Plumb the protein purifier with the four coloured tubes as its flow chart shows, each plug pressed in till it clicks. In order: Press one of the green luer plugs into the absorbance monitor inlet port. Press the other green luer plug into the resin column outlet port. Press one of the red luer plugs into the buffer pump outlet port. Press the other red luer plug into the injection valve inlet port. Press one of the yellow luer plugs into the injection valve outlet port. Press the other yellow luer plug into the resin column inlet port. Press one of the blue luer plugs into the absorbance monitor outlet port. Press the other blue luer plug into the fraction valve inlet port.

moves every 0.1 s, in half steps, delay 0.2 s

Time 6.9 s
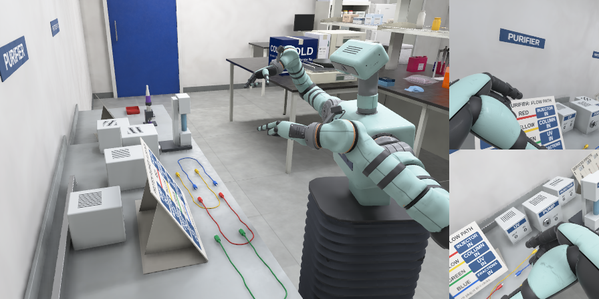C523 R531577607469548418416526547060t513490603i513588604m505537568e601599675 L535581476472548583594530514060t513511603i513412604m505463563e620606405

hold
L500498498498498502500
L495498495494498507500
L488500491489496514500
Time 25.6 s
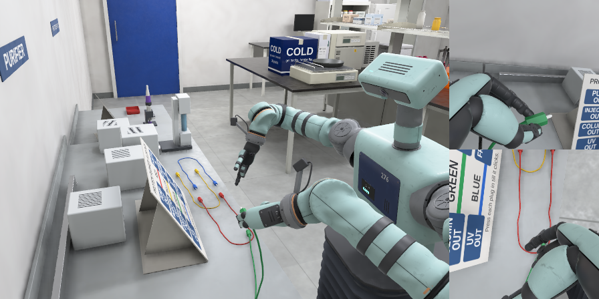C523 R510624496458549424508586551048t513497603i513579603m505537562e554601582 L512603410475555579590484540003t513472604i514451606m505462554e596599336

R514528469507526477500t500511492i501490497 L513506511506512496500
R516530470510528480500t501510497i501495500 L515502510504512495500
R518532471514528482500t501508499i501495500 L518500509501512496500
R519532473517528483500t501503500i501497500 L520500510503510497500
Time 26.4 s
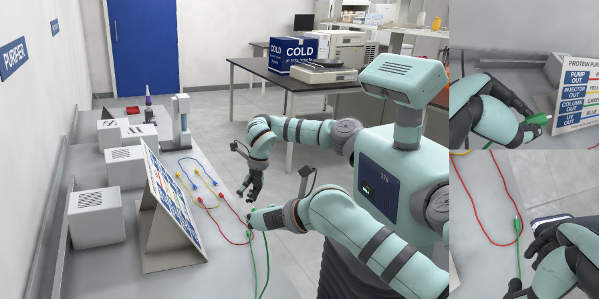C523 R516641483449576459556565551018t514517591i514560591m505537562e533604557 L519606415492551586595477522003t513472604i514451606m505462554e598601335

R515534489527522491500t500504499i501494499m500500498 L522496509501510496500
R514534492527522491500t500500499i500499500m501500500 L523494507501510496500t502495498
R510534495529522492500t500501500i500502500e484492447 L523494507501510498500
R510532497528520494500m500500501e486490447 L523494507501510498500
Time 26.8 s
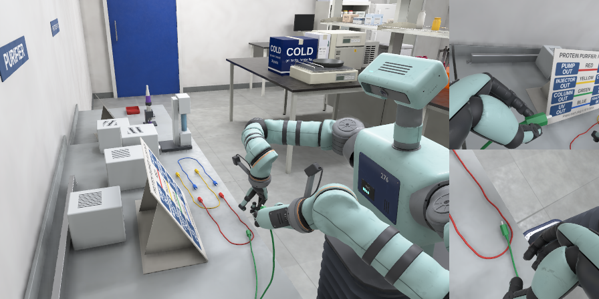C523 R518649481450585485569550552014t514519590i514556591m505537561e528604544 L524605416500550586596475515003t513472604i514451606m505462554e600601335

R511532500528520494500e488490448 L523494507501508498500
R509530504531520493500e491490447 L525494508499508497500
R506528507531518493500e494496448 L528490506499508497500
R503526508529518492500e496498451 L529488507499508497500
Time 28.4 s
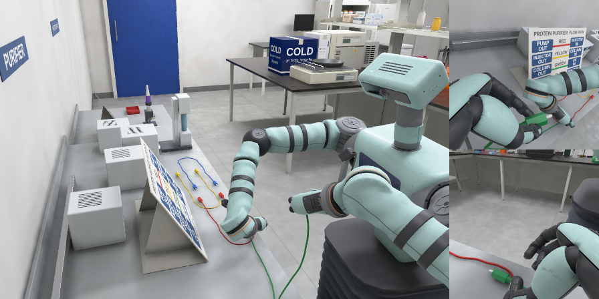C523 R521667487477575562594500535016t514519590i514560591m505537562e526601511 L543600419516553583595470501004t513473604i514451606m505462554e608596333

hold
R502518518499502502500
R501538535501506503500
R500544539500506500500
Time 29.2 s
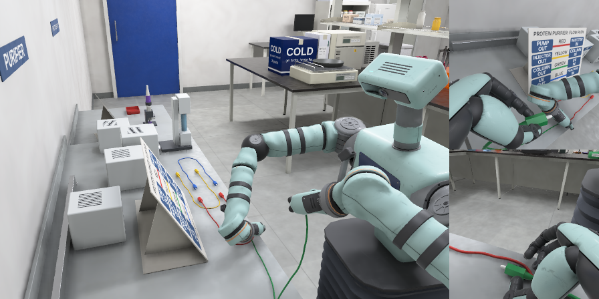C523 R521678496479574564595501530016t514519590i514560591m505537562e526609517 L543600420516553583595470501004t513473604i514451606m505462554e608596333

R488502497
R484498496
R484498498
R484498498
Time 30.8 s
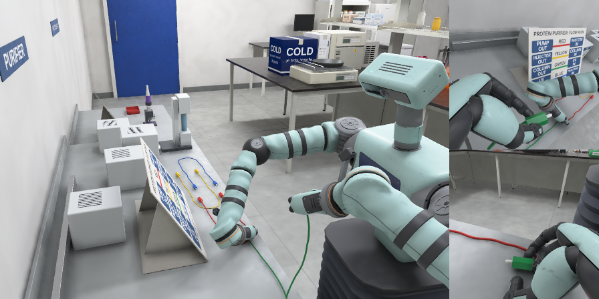C523 R515680495479574564595501530016t514519590i514559591m506536563e526609513 L543600419516553583595470501004t514473604i514451606m505462554e608596333

Rm500501500
hold
Rm499501499
hold
hold
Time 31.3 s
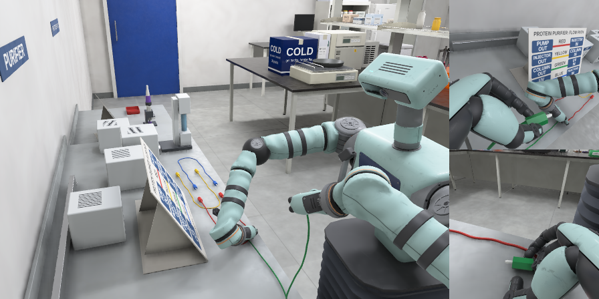C523 R515680495479574564595501530016t514519590i514559591m506537563e526609513 L543600419516553583595470500004t514473604i514451606m505462554e608596333

hold
R503500503500490500500 Lt500495499
R505502504498478499500t500501500i500499500
R507502505498474499500t501504499i501496499m500500499
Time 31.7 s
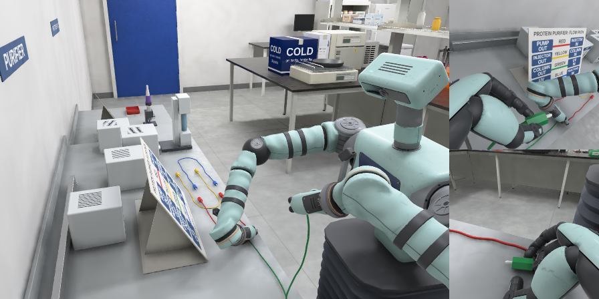C523 R515680495478574563595501531016t514519590i514559591m505537562e526609513 L543600419516553583595470500004t514473604i514451606m505462554e608596333

R508504507500474500500t501507498i501493497m500500497
R508504507500474500500t501508498i501492497
R506504507500474500500t501505499i501495499m500500498
R504502506500484500500t500504499i500496499m500500498
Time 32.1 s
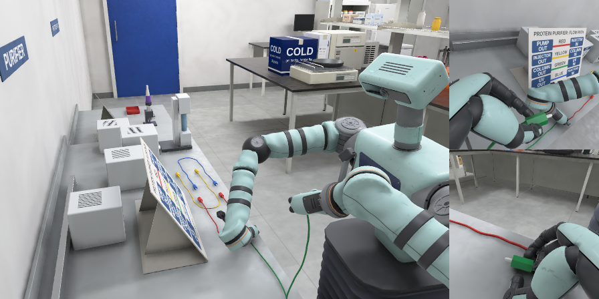C523 R516680495467575558587501549009t514524589i515555590m505537558e526607513 L544600419516553583595470500004t514473604i514451606m505462554e608596333

R504502506t500503500i500497500m500500498
Rm500500498 L501498503
Rt500502500i500499501m500500498
Rt500503500i500498501m500501498
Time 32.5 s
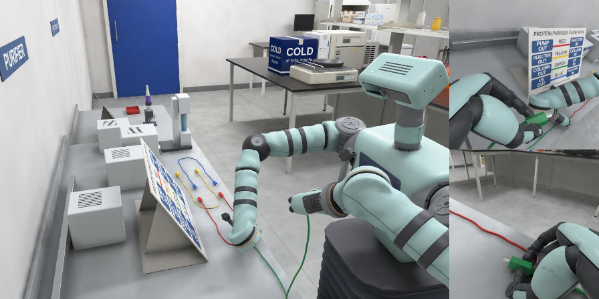C523 R516681496462575554582501557004t515527589i515551589m505537555e526607514 L543600419516553583595470500004t514473604i514451606m505462554e608596333

Rt500506498i500496499
R501500503t501507497i501494498
Rt500508497i501494498
hold
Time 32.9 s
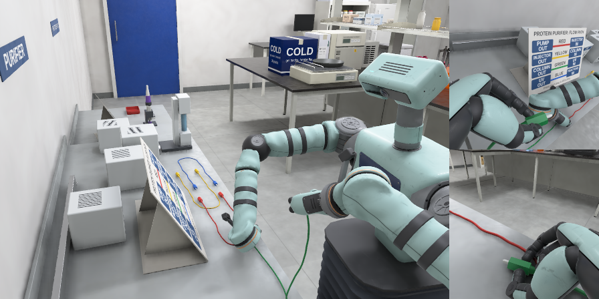C523 R516681496462575554582501557004t515528589i515550590m505538553e526607513 L544600419516553583595470500004t514473604i514451606m505462554e608596333

hold
R506482496i501493498
R514462486497500501500m500500499
R521450474490498505500 L495500502501502503500
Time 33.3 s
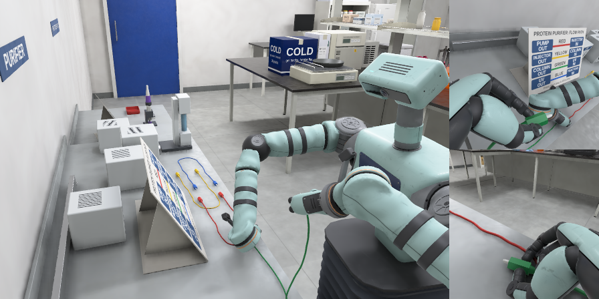C523 R517679495462575554582501557003t515528590i515550591m505538553e526606513 L543600419516553583595470500004t514473604i514451606m505462554e608596333

R525450465481498505500t501505498i501495498e497480514 L486504503500504504500
R524460460474496507500t501506497i501494497 L481506503500506504500
R522472461469496507500t501507497 L477506504502506505500
R516476463467496508500t501508497 L477504504502506505500t499494498
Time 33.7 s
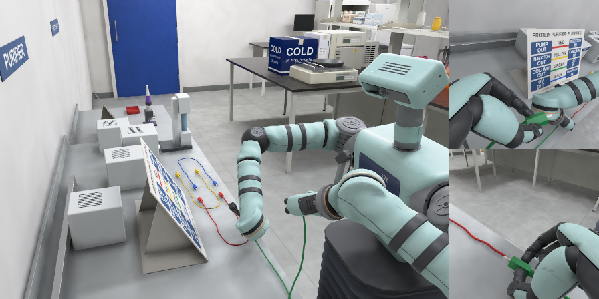C523 R521670487457580542580512558003t515528590i515550591m505538552e525601516 L540601419518553583596472497004t514473604i514451606m505462554e605598333

R511476466465494508500i502492496 L480504503500506504500
R508474469466492506500 L483500504500504504500
R505474472466492506500 L485496505502504507500
R499474476466492506500t500505498i500494498 L487492506500504506500
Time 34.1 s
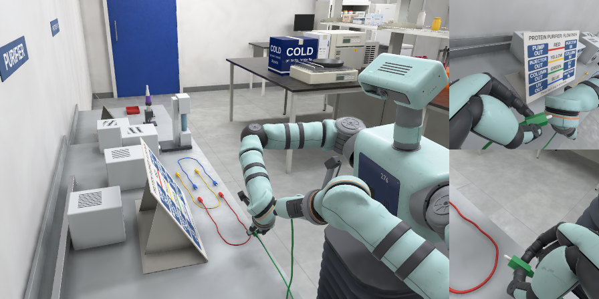C523 R524665478451585519576532556002t515529590i516550591m505538552e525600523 L535602420519552583597475493003t512472604i514451606m505462554e601601335

R495472481466492504500i500495498 L488490504500502506500
R491468486464490503500t500503498i500497498m500500501 L487490506500502506500
R489466489466488504500 L487488506500504506500
R488462493466488504500t500503499 L489488506500504506500
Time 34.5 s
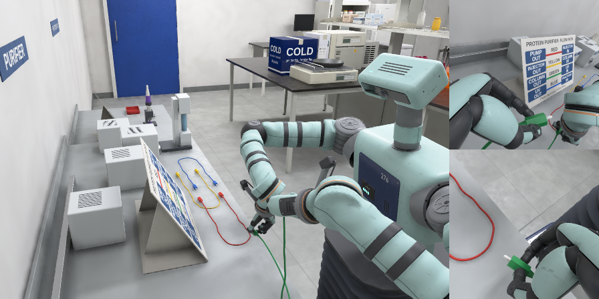C523 R522659472447585492571549550002t515529590i515550592m505538552e526601532 L532601420519553582598480490003t512472604i514451606m505462554e597603336

R486458497466486504500m500500501 L489488506502502507500t502495499
R483454504467484507500e515506560 L488486508502502507500
R482452508469484509500e518506559 L488486508500502506500
R479448515472484511500e521500562 L488488508500502506500
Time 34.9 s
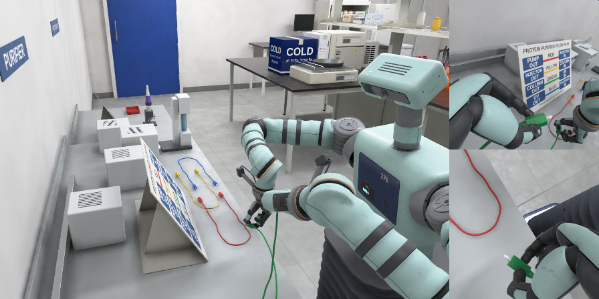C523 R519650470447577466564563543003t515529590i516550591m505538554e528602544 L529599421519554582598485487004t513473604i514451606m505462554e594603337

R477444519473482513500 L486486508502502507500
R476442523474482518500 L486482508501504509500
R474438528477482521500 L488482508501504509500
R474430533480480522500 L490480509502502507500
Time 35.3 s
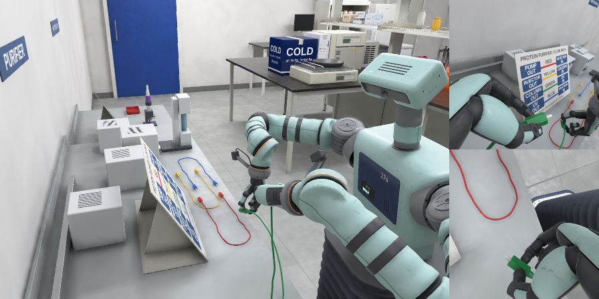C523 R513638473445562444551578536003t515529590i516550591m505538554e534600558 L525596423518554582598491485004t513473604i514451606m505462554e591603339

R478424534485482526500 L490478509502502507500
R482418536489484528500 L490476509501502509500
R485414537493484529500 L491474507501502509500
R491416535495486528500t501504498 L493476508502502507500
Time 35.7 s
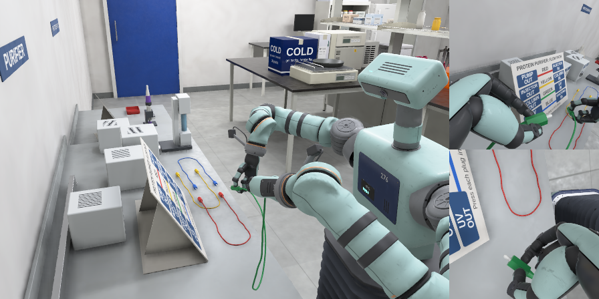C523 R508621480444544430530590532003t515529590i516550591m505538554e542595570 L522592424516555582598497483004t513473604i514451606m505462554e587603340

R495424528497488525500 L493480506
R498436523498490521500 L496482505500500504500
R498450516500494517500 L497484503
R500470511
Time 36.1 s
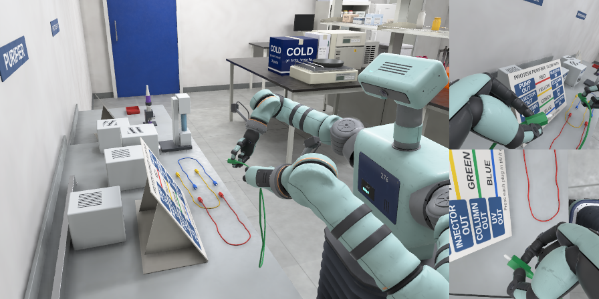C523 R506604486444531423509594532003t515529590i516550591m505538554e550588577 L520588426515555582598500482004t513473604i514451606m505462554e585602342

R501488503499498502500
hold
hold
hold
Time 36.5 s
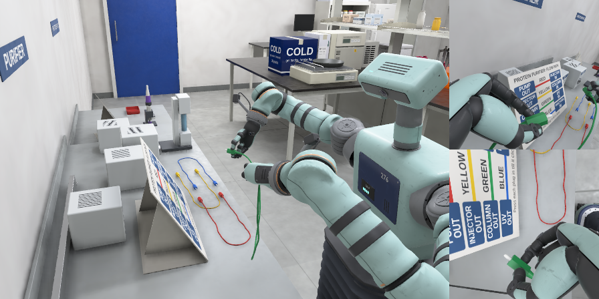C523 R505600487444529422505595532003t515529590i516550591m505538554e551587578 L520587426514555582598501482004t513473604i514451606m505462554e584601342

R504498501
hold
hold
hold
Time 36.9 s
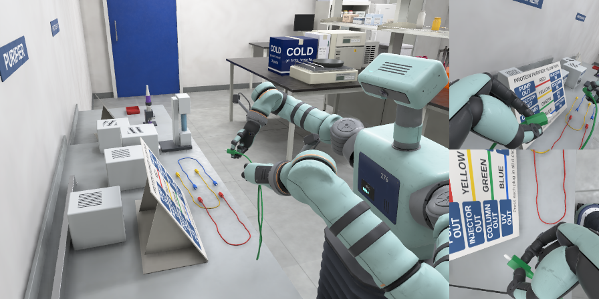C523 R506601488444529422505595532003t515529590i516550591m505538554e551587578 L520587426514555582598501482004t513473604i514451606m505462554e584601342

hold
hold
B500499500
B500495500
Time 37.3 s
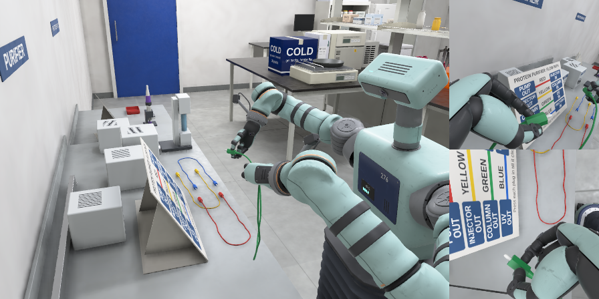C523 R506601487444529422505595532003t515529590i516550591m505538554e551587578 L520587426514555582598501482004t513473604i514451606m505462554e584601342

B501489499
B501483498
B501478498
B502473498
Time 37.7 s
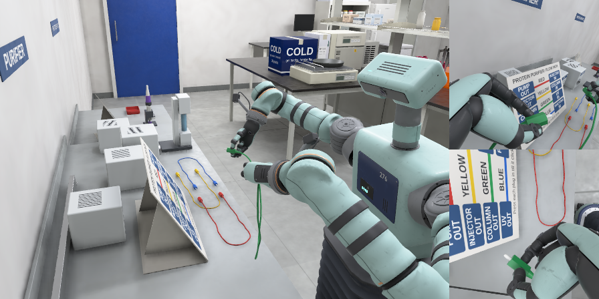C523 R505600491444529423505595532003t515529590i516550591m505538554e550587583 L519587429515554583598501482004t513473604i514451606m505462554e583601347

B503468497
B502463497
B502458497
B503454496
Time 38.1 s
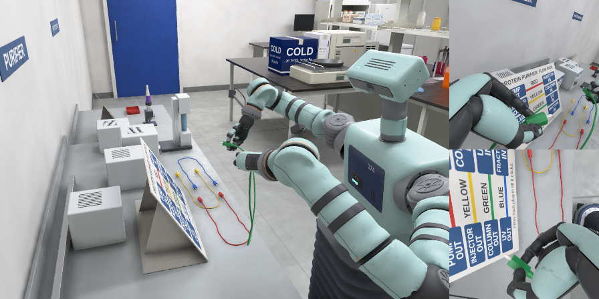C523 R501601506443529423506595532003t515529590i516550591m505538554e548587597 L515587444515555582598501481004t513473604i514451606m505462554e578601360

Lt500495499 B503449496
B503446495
B504442495
Lt500493498i501507498 B504439495
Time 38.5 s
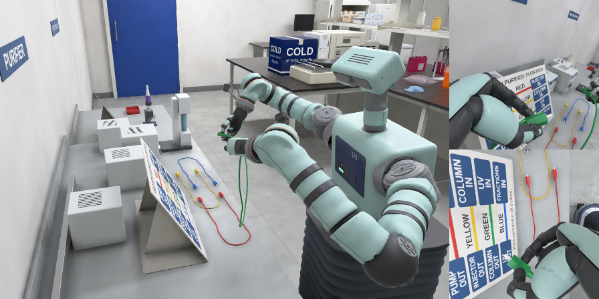C523 R497601530442529424506595532003t515529590i516550591m505538554e544587620 L509587467516555582598501480004t513473604i514451606m505462554e571601383

B504436495
B504434494
B504432494
B504430494
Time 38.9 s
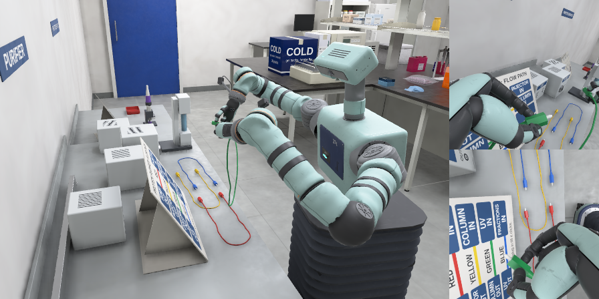C523 R491601559441529425507595531003t515529590i516550591m505538554e540587648 L502587497518555582598501478003t513473604i514451606m505462554e563601411

B504428494
B504427494
B504428494
B505428494
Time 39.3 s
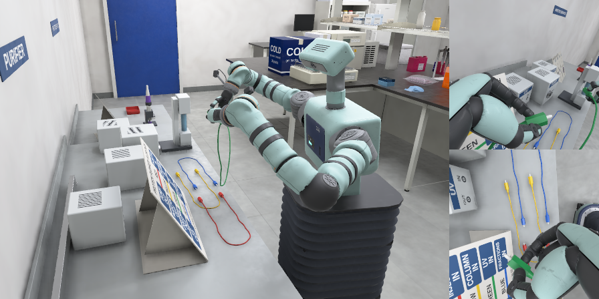C523 R485601593440529426507595531003t515529590i516550591m505538554e536587681 L496587530519555581597501476003t513472604i514451606m505462554e555601443

B505427494
B504428494
B504430494
B504432494
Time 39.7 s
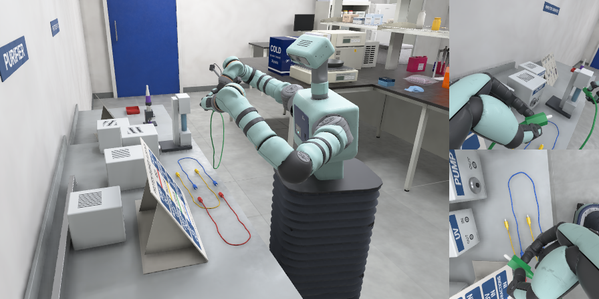C523 R479601627438529427508595531003t515529590i516550591m505538554e532587714 L489587564521555581597501475003t513472604i514451606m505462554e546601476

B504434494
B504436495
B504439495
B503442495
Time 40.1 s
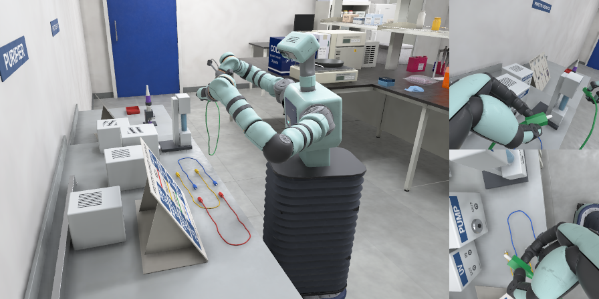C523 R475601658437529428508595531003t515529590i516550591m505538554e529587744 L484587596522555581596501473003t513472604i514451606m505462554e539601506

B503445495
B503449496
B503454496
B503458497
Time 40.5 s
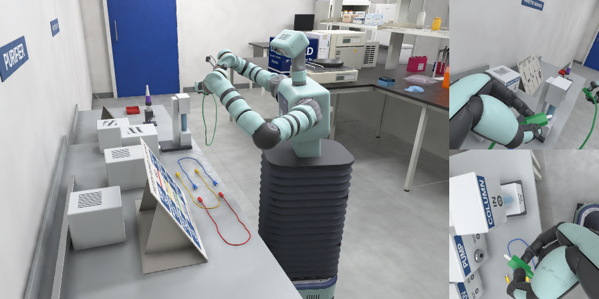C523 R472601685436529429509595531003t515529590i516550591m505538554e527587769 L479587622523555580596501471003t513472604i514451606m505462554e534601531

B502462497
B502468497
B502473498
B502478498
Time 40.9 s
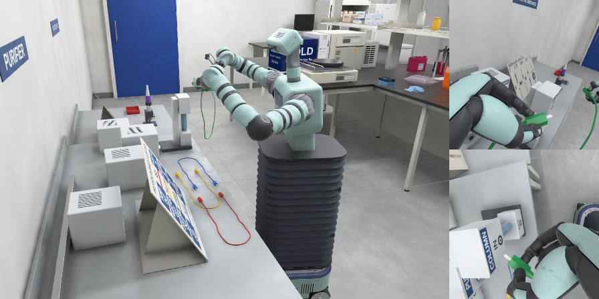C523 R470601703435529429509595531003t515529590i516550591m505538554e526587787 L477587640524555580596501471003t513472604i514451606m505462554e531601548

B501483498
B501488499
hold
hold
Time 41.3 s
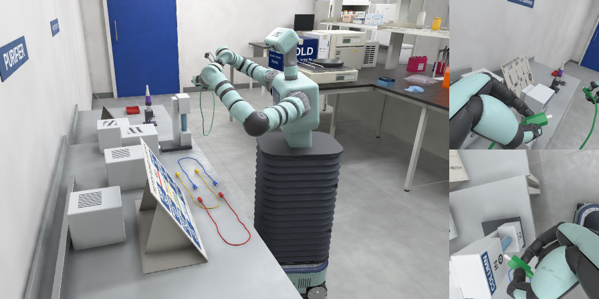C523 R469601711435529430509595531003t515529590i516550591m505538554e525587795 L476587648525555580595501470003t513472604i514451606m505462554e529601557

hold
hold
hold
hold
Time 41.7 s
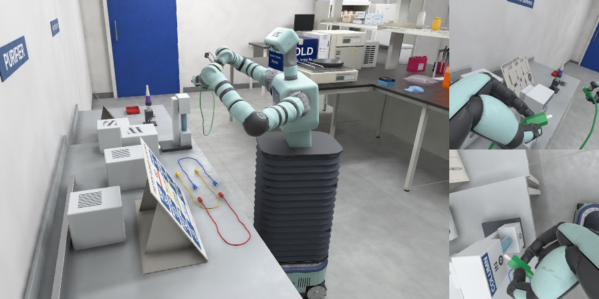C523 R469601711435529430509595531003t515529590i516550591m505538554e525587795 L476587648524555580595501470003t513472604i514451606m505462554e529601557

hold
hold
hold
hold
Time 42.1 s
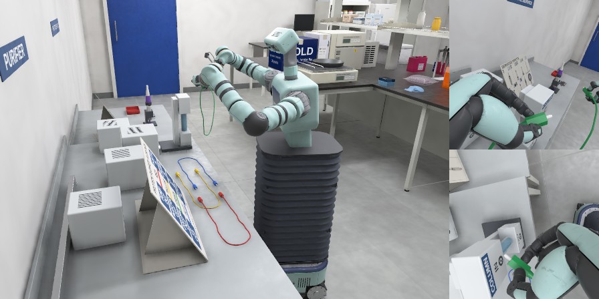C523 R469601711435529430509595531003t515529590i516550591m505538554e525587795 L475587648525555580595501470003t513472604i514451606m505462554e529601557

hold
R500528498501492496500 L494504507500500502500
R499560496502484492500 L483514516501502504500
R497582495502478490500 L478520523501502504500t502493498
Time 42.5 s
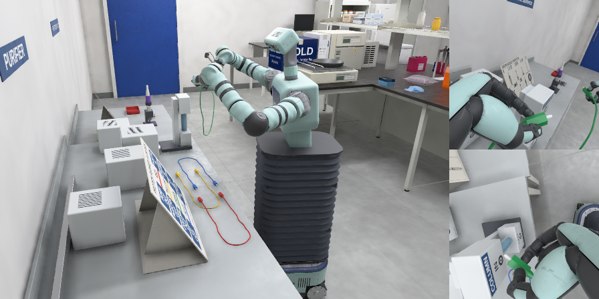C523 R469603710437530428510595531003t515529590i516550591m505538554e525588795 L475588648524555580595502470003t513472604i514451606m505462554e528602557

R499594498503474488500 L472522528499502504500
R504596499505470489500 L466520535499502506500
R509594498506468491500t500505498i500495498 L464518543498502508500i501508497
R507592496506466493500t500506498m500500499 L464512551496500507500t501491498i501510497m500500499
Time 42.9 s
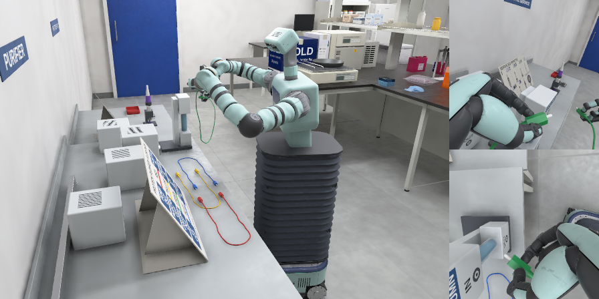C523 R469624709455537419511593536003t515529590i516550591m505538554e525597796 L468593654524556579595505468003t514472604i514451606m505462554e523605562

R505588495505464495500t501507497i501494497 L461506554497498505500t500490497i501511496
R505586497502464499500i501493497 L460500560497498505500t501488496i502512495
R503586497500466500500t501508496i502492496 L460496566497500505500t501486496i502513495m500500499
R497584489498466501500 L460498575489498503500t501485495i502514495
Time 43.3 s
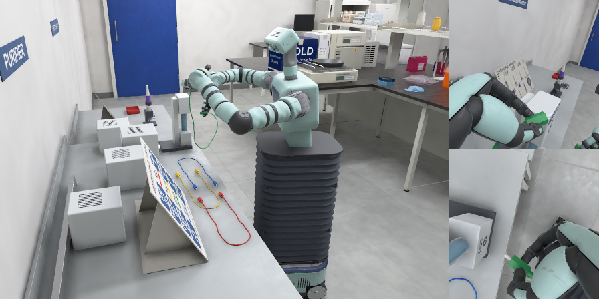C523 R471645708480540411504591541002t515529590i515550592m505538553e524606796 L459595667522559578594508467003t514472604i513452605m505462553e514604573

R491580477493466502500 L461504579479496501500
R485568463493472504500 L467510574475496500500i503515494
R478554455493478504500 L474518563473494501500
R481536460495486503500 L484526546477494500500
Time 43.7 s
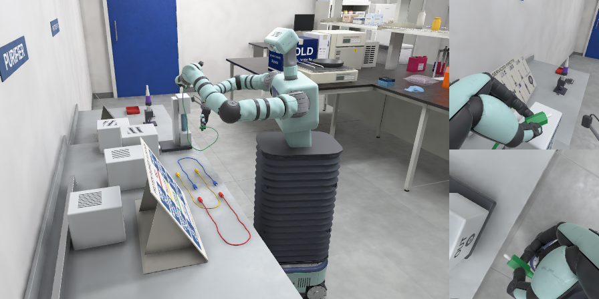C523 R469663703503536407493593536002t515529590i516550592m505538553e520617790 L450597683522569569594504467002t514472604i513452606m505462553e504596590

R489518470497492503500 L493528527485496500500
R496504484 L499518510
R500498494t500506497i500494497 Lt501490497i500510496
Rt500504498i499496498 Lt500494498i499507498
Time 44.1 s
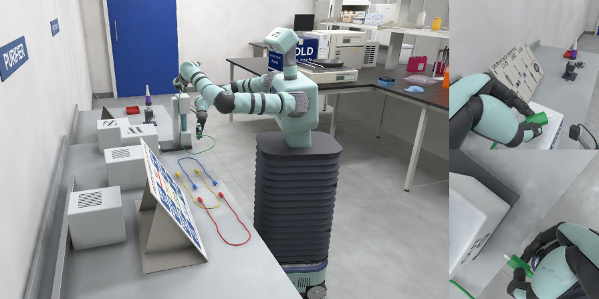C523 R466669697510533406488594532002t515529590i516550592m505538553e516622784 L447604690520577561595500469002t513472604i515452606m505462553e502593598

Ri500496498 L502496499
Rm500500501 Lm500500501
hold
hold
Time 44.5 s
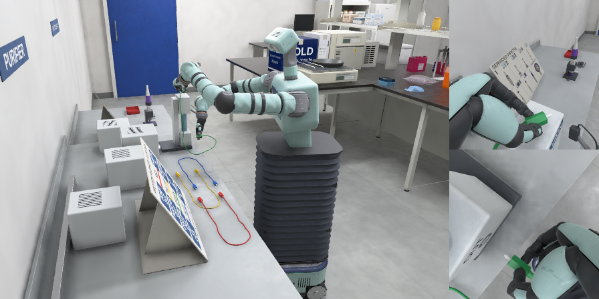C523 R466669697509534406488594532002t515529590i515550592m505538553e516622784 L447604690520577561595500469003t513472604i513451606m505462553e502593598

hold
hold
R500496498
hold
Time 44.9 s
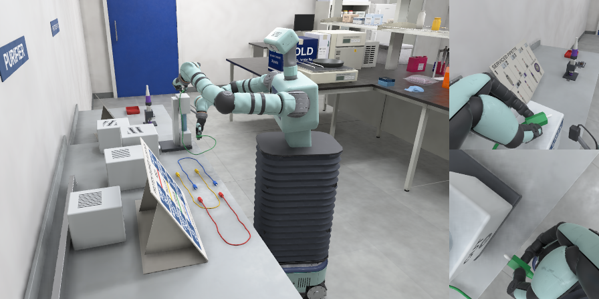C523 R466669697509534406488594532002t515529590i515550592m505538554e516622784 L447604690520577561595500469003t513472604i513451606m505462554e502593598

R502496499
hold
hold
hold
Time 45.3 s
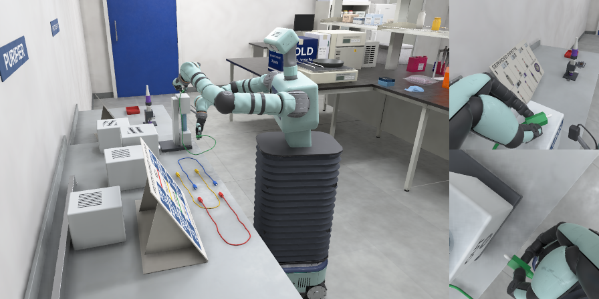C523 R466668697509534406488594532002t515529590i515550592m505538554e515622784 L447604690520577561595500469003t513472604i513451606m505462554e502593598

hold
hold
hold
hold
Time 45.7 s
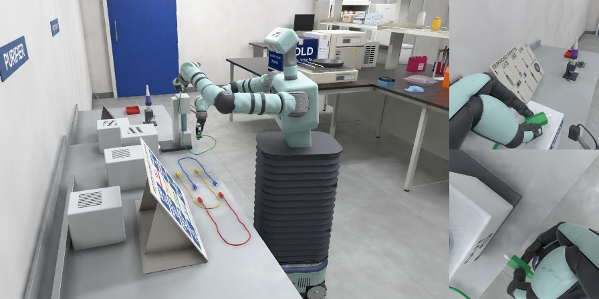C523 R466668697509534406488594532002t515529590i515550592m505538554e515622784 L447604690520577561595500469003t513472604i513451606m505462554e502593598

hold
R493496494 L502508499
R485496492 L502516499
R483496494 L502518499
R487496495500502502500 L502518499
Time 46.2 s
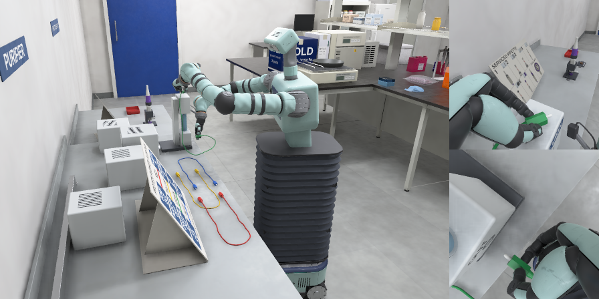C523 R464668696509534406488594532002t515529590i515550592m505538554e514622783 L447606690520577561595500469003t513472604i513451606m505462554e502594598

R489496493 L502514499
R493496494 L504514499t500492498
R493498496 Lt500491497i502510496
R492498498 L502516499t500490497i502512495
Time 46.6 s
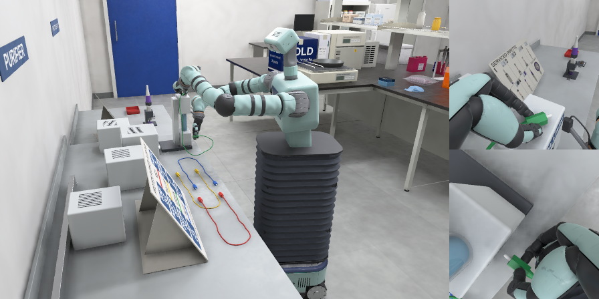C523 R461668695508533406488594532002t515529590i515550592m505538554e513623781 L447608690519576562595501469003t514472604i513451606m505462554e502596597

R492498498 Lt500489497i502513495m500500499
R495498497 Lt500488496i502515494
Lt500486496i502516494
Lt500486495
